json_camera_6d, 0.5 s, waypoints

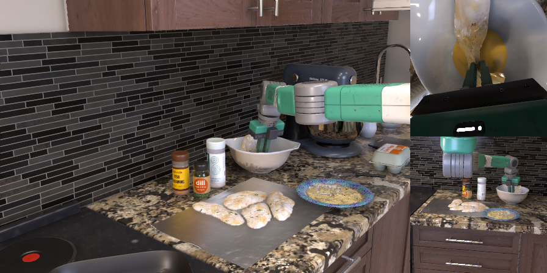R 192 57 1456, -10 87 48, 90 -13 43, 10. Base. Camera 502, -2 -96 -26
{"arm": {"position": [0.192, 0.057, 1.456], "rotation": [-0.435, -0.467, 0.770, 0.895, -0.132, 0.426], "gripper": 0.010}, "base": [0.000, 0.000, 0.000]}

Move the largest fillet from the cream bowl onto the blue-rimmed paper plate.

{"arm": {"position": [0.190, 0.024, 1.449], "rotation": [-0.429, -0.517, 0.741, 0.895, -0.134, 0.425], "gripper": 0.009}, "base": [0.000, 0.000, 0.000]}
